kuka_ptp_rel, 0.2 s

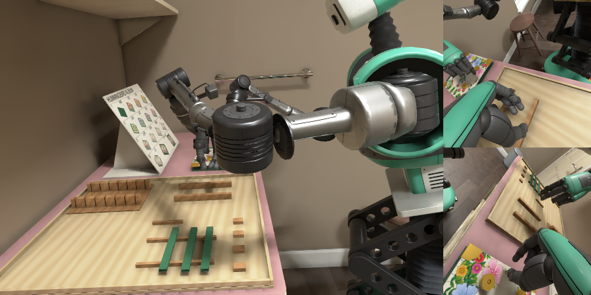R joints 54 38 -21 102 82 -95 -62, 535 -174 66, 22 1 -98, -10 99 -2, 4, tips 15 33 124, 16 61 126, 7 43 74, -10 41 66, -21 39 60. L joints 98 36 -73 88 108 -93 -54, 508 93 104, -2 23 -97, 34 91 21, 22, tips 15 -28 124, 24 -65 126, 6 -66 126, -10 -40 66, -21 -40 59. Torso joints 143. Base. Camera 183 928 385, 31 -91 -26, -95 -31 -7

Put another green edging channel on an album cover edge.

R: GRIP(4.0)
L: PTP_REL {A1 -1.49, A2 4.49, A3 1.23, A4 2.79, A5 2.96, A6 -3.28, A7 -8.78}
